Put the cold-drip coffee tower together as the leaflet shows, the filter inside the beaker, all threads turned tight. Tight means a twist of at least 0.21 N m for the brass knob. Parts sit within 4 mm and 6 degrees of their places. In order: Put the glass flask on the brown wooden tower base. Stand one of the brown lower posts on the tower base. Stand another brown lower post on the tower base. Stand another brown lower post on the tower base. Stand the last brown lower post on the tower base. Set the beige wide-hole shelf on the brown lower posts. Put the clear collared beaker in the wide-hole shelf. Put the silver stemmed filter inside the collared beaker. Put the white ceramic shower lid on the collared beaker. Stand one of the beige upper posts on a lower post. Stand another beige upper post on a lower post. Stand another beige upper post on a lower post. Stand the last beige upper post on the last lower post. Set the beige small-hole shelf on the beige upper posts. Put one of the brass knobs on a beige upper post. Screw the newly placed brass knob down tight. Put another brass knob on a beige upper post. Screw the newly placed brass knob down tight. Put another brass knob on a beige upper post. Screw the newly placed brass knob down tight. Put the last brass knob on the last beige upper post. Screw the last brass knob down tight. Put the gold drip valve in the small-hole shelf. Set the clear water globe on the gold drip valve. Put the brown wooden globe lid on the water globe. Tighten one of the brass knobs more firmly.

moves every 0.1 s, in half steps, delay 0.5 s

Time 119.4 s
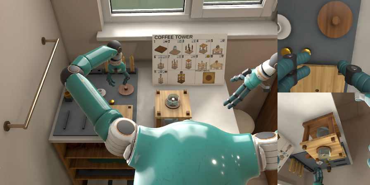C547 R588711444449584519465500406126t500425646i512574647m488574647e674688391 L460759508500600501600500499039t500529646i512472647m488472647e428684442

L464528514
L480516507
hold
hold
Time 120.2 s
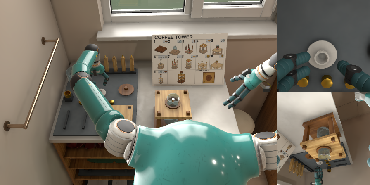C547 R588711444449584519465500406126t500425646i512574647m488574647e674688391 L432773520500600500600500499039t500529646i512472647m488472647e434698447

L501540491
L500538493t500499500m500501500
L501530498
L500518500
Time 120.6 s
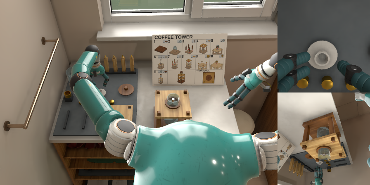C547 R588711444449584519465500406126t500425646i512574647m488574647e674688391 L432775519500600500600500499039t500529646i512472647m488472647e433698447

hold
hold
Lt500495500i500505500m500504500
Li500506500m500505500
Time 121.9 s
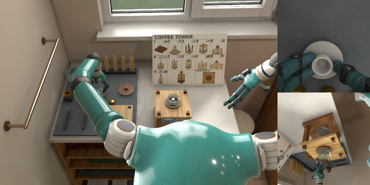C547 R588711444449584519465500406126t500425646i512574647m488574647e674688391 L432785517500600500600500499022t500520646i512480647m488481647e433703446

hold
L500480500t500488495m500508497
L503460499i500511496
L515450495t500487495i500512496
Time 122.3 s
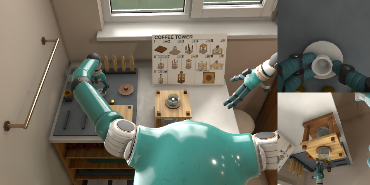C547 R588711444449584519465500406126t500425646i512574647m488574647e674688391 L432785517500600500600500499020t500519645i512481647m488483646e433703446

L531450486497502501500m500509497
L554450479496502500500t500485494i500514495m500510496
L572452473t500484494m500511496e492456490
L581454469
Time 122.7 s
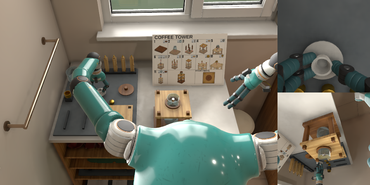C547 R588711444449584519465500406126t500425646i512574647m488574647e674688391 L432782517500600500600500499019t500518645i512481647m488483646e432702446

L586454465498500499500
L585460462
L587458463
L586456460498500499500
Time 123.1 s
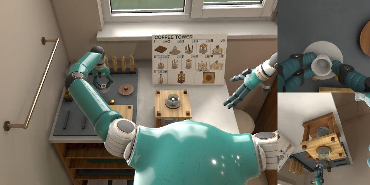C547 R588711444449584519465500406126t500425646i512574647m488574647e674688391 L441771514500600499600500499018t500518645i512481647m488483646e429695444

L585456457
L584454456
L583454458e520470509
L582452455e524468510
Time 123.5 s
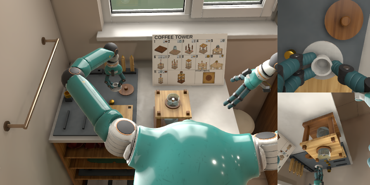C547 R588711444449584519465500406126t500425646i512574647m488574647e674688390 L460762507500600498600500499018t500518645i512481647m488483646e428686442

L581454453
L580452452
L578456451
L581458450500502500500
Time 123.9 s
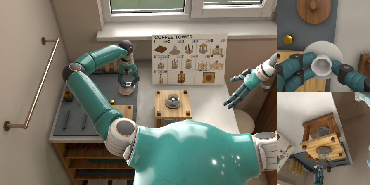C547 R588711444449584519465500406126t500425646i512574647m488574647e674688390 L479752498500600498600500499018t500518645i512481647m488483646e430681443

L582462448
L583466446
L584474445502500501500e553472517
L583486446e557476517
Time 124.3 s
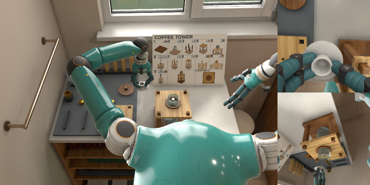C547 R588711444449584519465500406126t500425646i512574647m488574647e674688390 L496742488500600498600500499018t500518645i512481647m488483646e435675445

L578496451503500499500e557486517
L561504459
L541510471
L520508486
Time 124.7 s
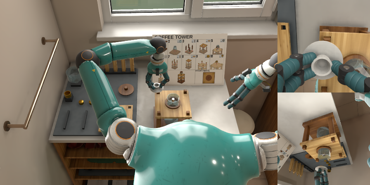C547 R588711444449584519465500406126t500425646i512574647m488574647e674688390 L514734477500600499600500498018t500518645i512481647m488483646e444670449

L505502496
hold
hold
L503510499504498500500
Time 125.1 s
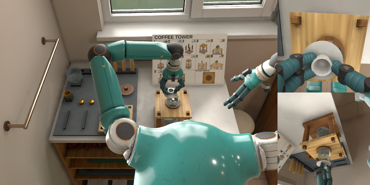C547 R589711444449584519465500406126t500425646i512574647m488574647e674688391 L530734467500600501600500498018t500518645i512481647m488483646e456667453

L504520500506496501500
L503522499
L500520500502500501500
L500512500
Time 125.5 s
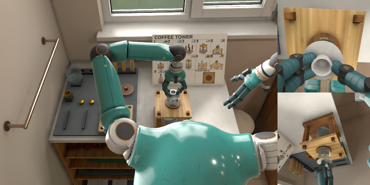C547 R588711444449584519465500406126t500425646i512574647m488574647e674688391 L531734466500600501600500498018t500518645i512481647m488483646e458667453

L500504500
hold
hold
hold
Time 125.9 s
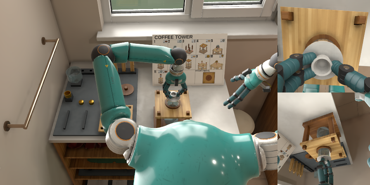C547 R588711444449584519465500406126t500425646i512574647m488574647e674688391 L532738466499600503600501500018t500518645i512481647m488483646e459668454

L500502500
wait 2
Lt500492497i500507498m500505498
L500500500t500501500i500501500m500501500
Lt500502500i500499500m500498500
Lt500503500i500497500m500497500
Lt500503500i500496500m500496500
Lt500506500i500494500m500494500
Lt500507500m500494500
Lt500506500i500495499
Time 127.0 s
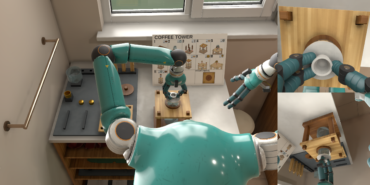C547 R588711444449584519465500406126t500425646i512574647m488574647e674688391 L532739466499600504600501499020t500519645i512480647m488482646e459669454

L500496500t500504500
L500480500t500501501i500500499
L497464501t500499500i500502500m500500501
L487464511507500500500
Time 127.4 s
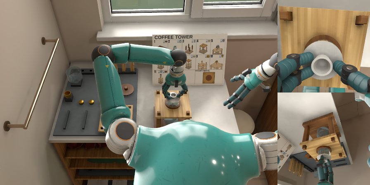C547 R588711444449584519465500406126t500425646i512574647m488574647e674688391 L532739466499600504600501499029t500523645i512476647m488478646e459669454

L474474524513500498500t500498500i500502501m500502501
L461486539513500498500t500496499i500501500m500503499
L448496553513500498500t500498500i500501500m500501499
L436506565514500499500e447502480
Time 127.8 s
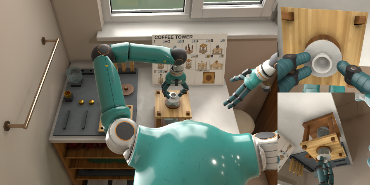C547 R588711444449584519465500406126t500425646i512574647m488574647e674688391 L532736466499600504600501499037t500528646i512473646m488474646e459668454

L431510571516500500500m500499500
L429512574515500497500
L429516574514500499500
L429520574514500499500
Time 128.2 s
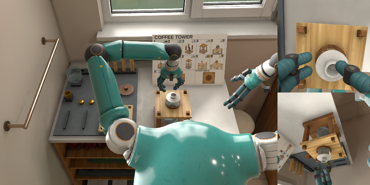C547 R588711444449584519465500406126t500425646i512574647m488574647e674688390 L525731473500599512600500500032t500525645i512475646m488476647e454665451

L429522574516500500500
L429524574517500498500
L430524572517500498500
L427526569517500498500e471516483
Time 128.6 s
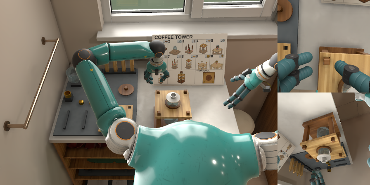C547 R588711444449584519465500406126t500425646i512574647m488574647e674688391 L510734488501597523600499499032t500525645i512475646m488476646e442667447

L425526568519498499500
L424526567519498499500
L424528567519500499500
L422526565521500501500
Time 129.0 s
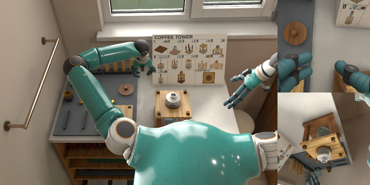C547 R588711444449584519465500406126t500425646i512574647m488574647e674688391 L494739504502594534600499499032t500525645i512475646m488476646e433672443

L421524563521500501500
L420522562519500499500
L418522561522500499500e488520493
L420524562522500499500
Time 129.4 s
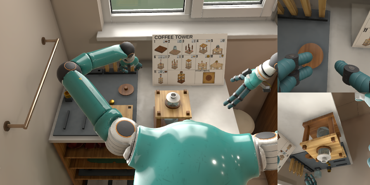C547 R588711444449584519465500406126t500425646i512574647m488574647e674688390 L477744519501589545600499499032t500525645i512475646m488476646e427676439

L423524564522500499500
L430530563522498502500
L440528562522498502500
L458526552521500501500
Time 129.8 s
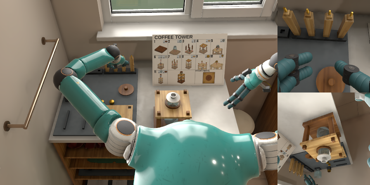C547 R588711444449584519465500406126t500425646i512574647m488574647e674688390 L459749533501582558600499499032t500525645i512475646m488476646e423682437

L478522538516500500500
L493514519510500499500
hold
hold
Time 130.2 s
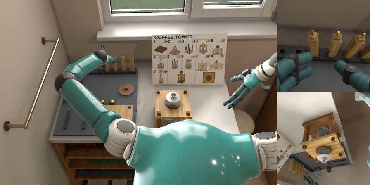C547 R588711444449584519465500406126t500425646i512574647m488574647e674688390 L442755546501571570600500499032t500525645i512475646m488476646e422688437

L502500501
hold
L501502503
L500510512
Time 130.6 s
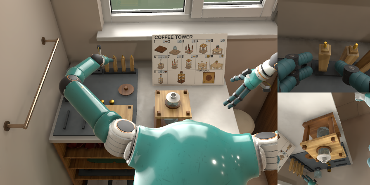C547 R588711444449584519465500406126t500425646i512574647m488574647e674688390 L438759553501564577600500499032t500525645i512475646m488476646e424694440

L501518522
L503524530
L502526532
L502522529
L500516523
